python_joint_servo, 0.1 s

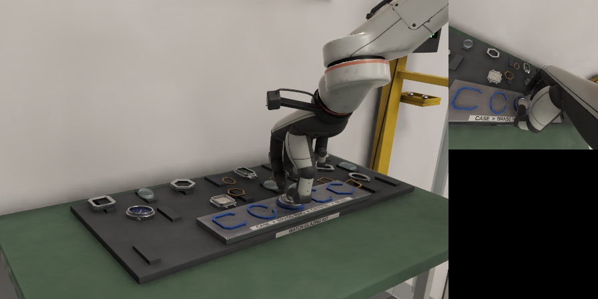R joints -54 23 113 -70 41 93, 480 415 41, 1 1 -100, 100 -3 1, 15, tips 24 41 153, 24 93 155, 9 62 104, -14 57 92, -30 56 83. Torso joints 523. Base. Camera -233 758 370, 91 -28 -30, -28 -96 5
arm.servo_j([-0.949, 0.406, 1.975, -1.220, 0.722, 1.620])
arm.gripper.move(0.015)
arm.move_thumb(0.024, 0.041, 0.153)
arm.move_index(0.024, 0.093, 0.155)
arm.move_middle(0.009, 0.062, 0.104)
arm.move_ring(-0.014, 0.057, 0.092)
arm.move_little(-0.030, 0.056, 0.083)
torso.move(0.523)
base.move(0.000, 0.000, 0.000)

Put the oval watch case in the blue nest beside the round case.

arm.servo_j([-0.995, 0.490, 1.837, -1.169, 0.815, 1.570])
arm.move_thumb(0.024, 0.039, 0.155)
arm.move_index(0.023, 0.094, 0.157)
arm.move_middle(0.009, 0.062, 0.106)
arm.move_ring(-0.014, 0.057, 0.094)
arm.move_little(-0.030, 0.056, 0.085)
